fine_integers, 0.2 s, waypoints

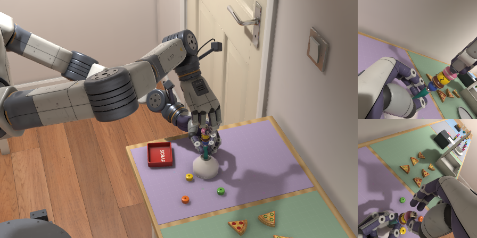R 599 -269 968, 0 0 -100, 24 -97 0, 21, tips 15 29 124, 24 65 125, 6 65 125, -10 40 66, -22 39 59. L 602 -263 876, -20 -96 -21, -98 20 -1, 6, tips 15 -35 124, 25 -55 126, 6 -57 125, -10 -43 56, -22 -42 51. Camera 179 -1392 1973, 23 74 -63, 95 -30 -1
59863,-26941,96766,31151,3871,17,2111,1511,2881,12424,2408,6456,12521,602,6529,12547,-964,4006,6575,-2151,3934,5927,60168,-26270,87605,11912,-14676,9717,626,1540,-3490,12439,2494,-5548,12550,634,-5684,12455,-1040,-4310,5573,-2192,-4160,5090

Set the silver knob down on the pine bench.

59922,-26858,96766,31098,4279,18,1132,1511,3381,12424,2408,5956,12521,602,6029,12547,-967,3998,6570,-2136,3944,5930,60222,-26271,87581,11911,-14677,9721,0,1842,-5382,11790,2205,-4491,12126,586,-5069,12173,-1063,-4343,5552,-2151,-4156,5087
